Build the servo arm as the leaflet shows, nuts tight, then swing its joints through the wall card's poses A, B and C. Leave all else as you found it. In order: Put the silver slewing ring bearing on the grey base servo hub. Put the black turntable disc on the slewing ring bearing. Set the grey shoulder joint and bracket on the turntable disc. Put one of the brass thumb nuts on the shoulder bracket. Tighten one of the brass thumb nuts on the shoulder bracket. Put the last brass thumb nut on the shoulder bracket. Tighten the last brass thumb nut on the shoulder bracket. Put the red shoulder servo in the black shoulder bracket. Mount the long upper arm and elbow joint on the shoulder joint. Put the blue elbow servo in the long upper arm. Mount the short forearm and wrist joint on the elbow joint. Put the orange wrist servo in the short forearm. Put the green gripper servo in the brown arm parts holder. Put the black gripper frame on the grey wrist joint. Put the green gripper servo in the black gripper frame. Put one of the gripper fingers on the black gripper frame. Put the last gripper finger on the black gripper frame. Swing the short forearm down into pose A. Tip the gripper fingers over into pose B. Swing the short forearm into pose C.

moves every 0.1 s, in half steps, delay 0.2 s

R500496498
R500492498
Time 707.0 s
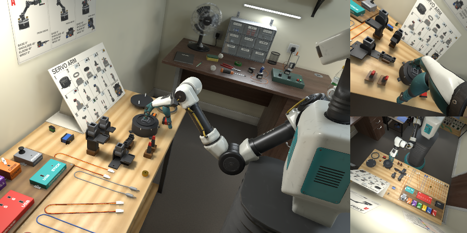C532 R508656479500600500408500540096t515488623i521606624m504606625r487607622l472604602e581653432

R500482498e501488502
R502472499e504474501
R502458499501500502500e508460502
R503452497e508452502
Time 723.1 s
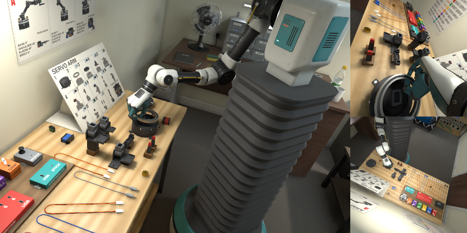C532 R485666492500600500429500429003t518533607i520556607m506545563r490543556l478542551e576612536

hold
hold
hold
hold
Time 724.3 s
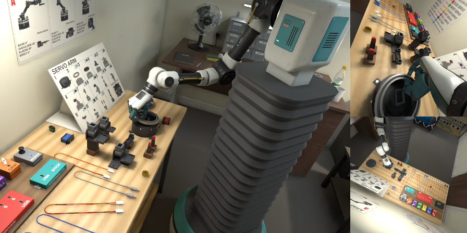C532 R486669492499600497429497429003t518533607i520556607m506545563r490543556l478542551e577612537

R499506496
R497504495
R499506496
R499506496
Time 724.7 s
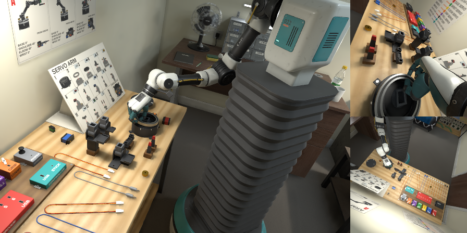C532 R485671492499600497429497429003t518533607i520556608m506545563r490543556l478542551e577612535

R500508498
hold
R502502499
R502496499
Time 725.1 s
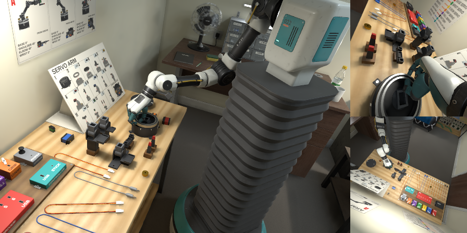C532 R485673491499600497429497429002t518533607i520556608m506545563r490543556l478542551e576612534

hold
hold
hold
hold
Rt499505496
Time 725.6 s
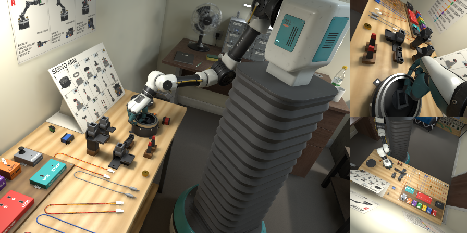C532 R485673491499600497429497429002t518533607i520556608m506545563r490543556l478542551e576612534

R502498500t499503499i500495497
Rt500501500i500499500
Rt500498500i500502500
Rt500496500i500504500
Rt500492500i500510499m500499502r500499502l500499501
Rt500491501i499509500m500499506r500498504l501498503
Rt499491502m500498507r500499503l501497504
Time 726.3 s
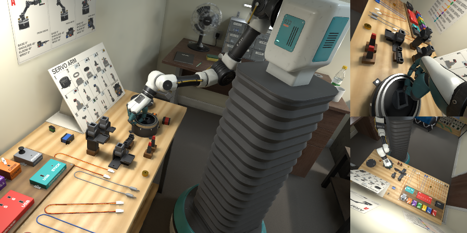C532 R485672491499600497429497429006t518531607i519559608m506545563r490543556l478542551e576612535

Rt499493500i499502500m500499507r500499506l501499505
Ri499500500m500500505
Rt498497500m500501504r500499504l500500503
Rr500500502
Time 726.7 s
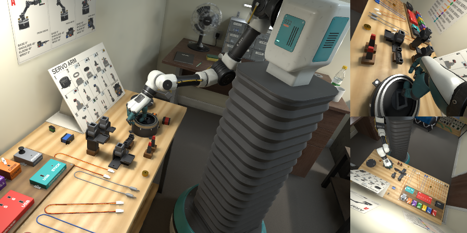C532 R485672491499600497429497429016t518524606i518567608m506543571r490541562l479539556e576612535

Rr500500502l500500502
Rr500500502
R504500501t499499501
R504486501
R504466501t499500500
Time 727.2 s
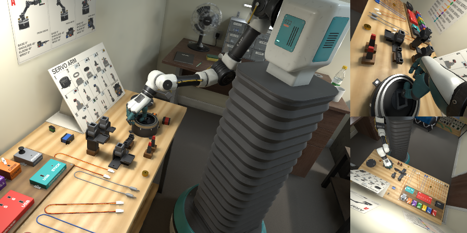C532 R485672491499600498429497429017t517523606i518567608m506544574r490540566l478539559e576612535

R501448504t500502500
R501442515t501504500
R500450533
R500462551
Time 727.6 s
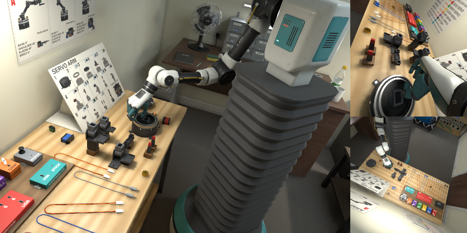C532 R485664493499600497429497429015t516525607i518567608m506544574r490540566l478539559e577612538

R499470574500500500500
R499472592500500502500t500501500
R500476603
R499482607
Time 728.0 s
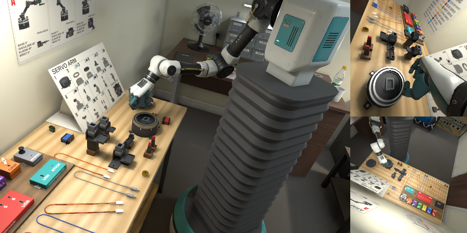C532 R485658507498600498429497429013t517527607i518567608m506544574r490540566l478539559e576607555

R501488609
R501492609
R503498608
R501502607
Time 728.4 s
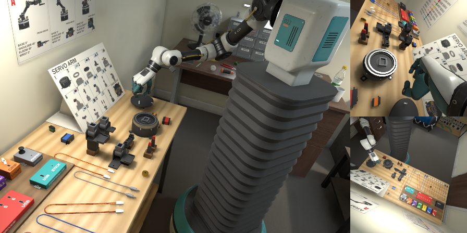C532 R485655529498600497429496429013t517528607i518567608m506544574r490540566l478539559e575592579

R502508595
R501512581
R503524558
R501534539
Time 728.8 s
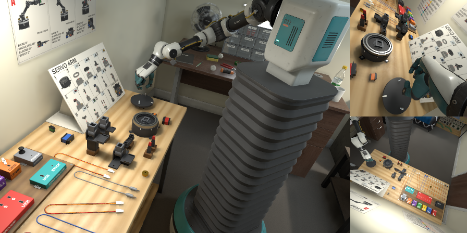C532 R486658551498600497429496429013t517528607i518567608m506544574r490540566l478539559e572576592

R502540517
R501540504
R500526498
hold
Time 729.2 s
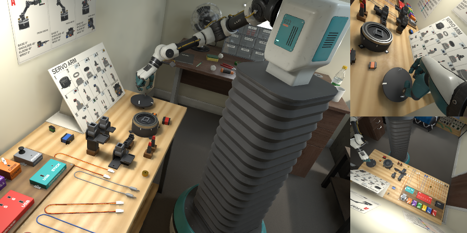C532 R486665555498600497429496429013t517528607i518567608m506544574r490540566l478539559e573581589

hold
hold
R503496497500502502500t500499501i499502501
Rt500490509i499515506m499502509r500500503l501499501
Rt500469515i500534509m498523533r499507526l501498512
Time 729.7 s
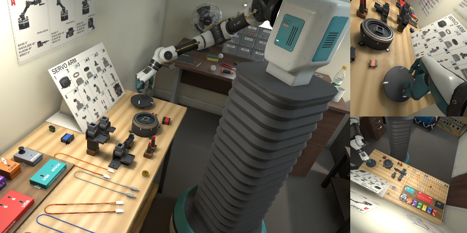C532 R486667555498600497429496429013t517528607i517567608m506544574r490540566l478539559e573582588

Rt498449506i502550501m497561539r495541547l497517539
Rt496449492i505542495m499575524r494578537l492559540
R500498498t496467486i504525491m500564500r497576513l488581513
Rt500486490i503513494r503550492l494567485
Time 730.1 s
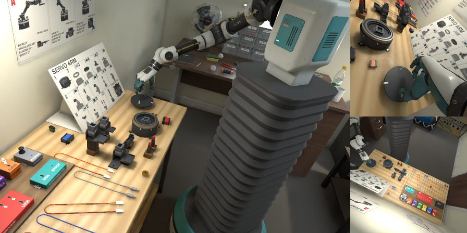C532 R486667555497600497429496430095t516487621i518611615m504583615r486561607l478544589e573582588

Ri501506496l498532480
R500496498t501498497r502509495l501510490
R500504498t500503501i500499500m500499500r501501500l501500499
R499520498502498499500t500507505i500497503m500498502
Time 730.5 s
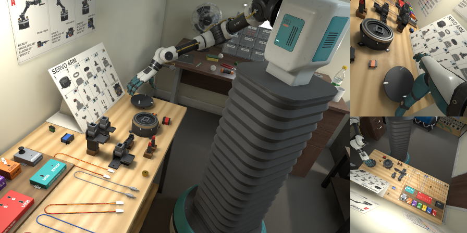C532 R486667555497600497429495430096t515464607i521629607m504630608r487629606l469624585e573582588

R499538496t500503504m500498502r500496503l501498503
R499546496502498499500t500504503i500497502m500498501
R501548496t500498499i500498502m500497502l501500500
R501544496t500503501i500498501m500498501l500499501
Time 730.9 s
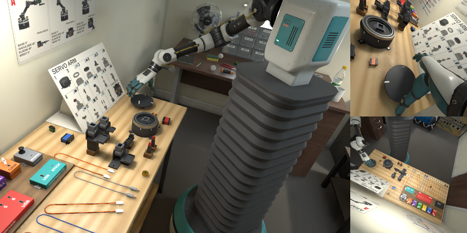C532 R486672555498600498429497429096t515469611i521627610m504628610r487627608l470622587e573588582

R503532497t500510505i500494503m500497501
R502516499t500499500i499500500m500501500
Rt500500501i500500501m500500501r500496504l501497504
Ri500501500
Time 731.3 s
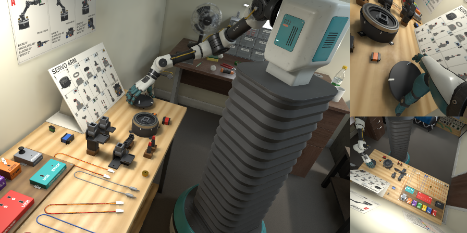C532 R486681555498600498430497429096t515473613i521622612m504625611r487626609l470621588e572593577

Rt500503502i500498501m500498501r500496503l501497504
Rt500504502i500497502m500497501r500497502l501497502
Rt500502502i500493506m500491507r500490507l501492507
Rt500496498i500491507m500490508r500487508l500488509
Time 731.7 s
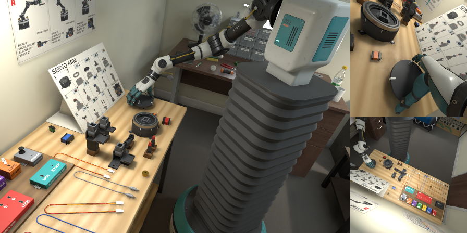C532 R486681555498600498430497429096t515472614i521622612m504625612r487622613l471618592e572593577

Ri500489507m500490508r500487507l500490507
Ri500488507m500488507r500493503
Rt500502501i500499500m500497501r500501500l500502499
Rt500513506i500495501
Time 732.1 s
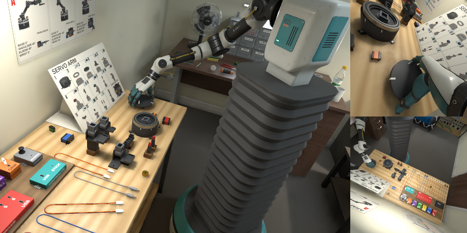C532 R485681554498600498430497429096t515469612i521613621m504612622r487608621l472604602e572593577

Rt501523510i500489502m500497498
Rt501526509i500485504m500493500r500501499
Rt500521507i499483504m500490501
Rt500522506i499478507m500486504r500494502l500497502
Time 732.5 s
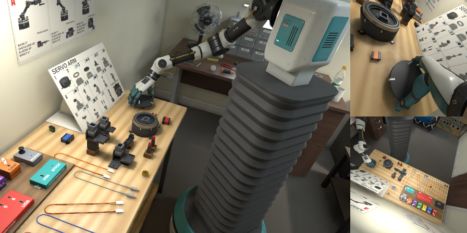C532 R486681555498600498430497429096t516479618i521613620m504613621r487610620l472608600e572593577

Rm500485504r500495501
Rt499522505
hold
Rt498521505i500477506r501498501
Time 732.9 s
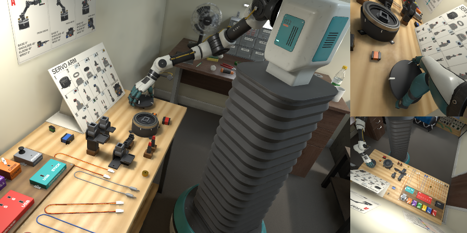C532 R486681555498600498430497429096t516479619i521613620m504612622r487608620l472605602e571593577

hold
R501496496500500500500
R501484496t498520505i500476506r501496501
R501470496
R501454496t497519505i499476506m500485502
R503446488
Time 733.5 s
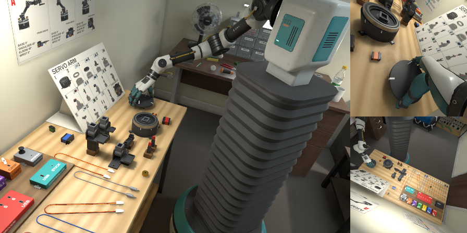C532 R486678555498600498430497429096t516479619i522612620m504612622r488608620l472605602e572591579

R509442471
R514440450t497518504
R520442425
R524446407
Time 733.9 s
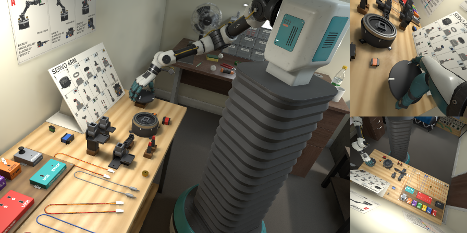C532 R487669551498600498430497429096t516479619i521612621m504612622r488608621l472605602e575586585

R527460393
R525474387t496516504i499475506m501485502
R522484384
R520486383
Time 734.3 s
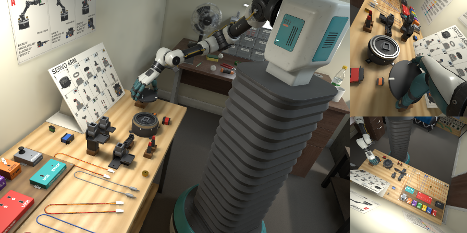C532 R491660533498600498430497429096t516479619i521612621m504612622r488608620l472605602e580593580

R517488393
R515492403
R512502425500500502500
R510512443
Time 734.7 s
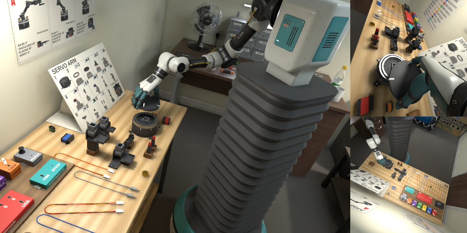C532 R495658508498600498430497429096t515479619i522612621m505612622r488608620l472605602e584607560

R505524468
R503530486
R501524496
Rt497516504i498474506m500484503r500496501
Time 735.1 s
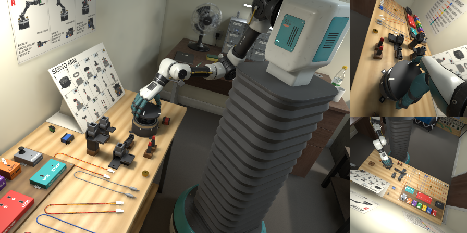C532 R496662500497600498430497429096t515479619i522612621m505612622r488608620l472605602e586611549

R500498498
hold
hold
R500498498499500498500
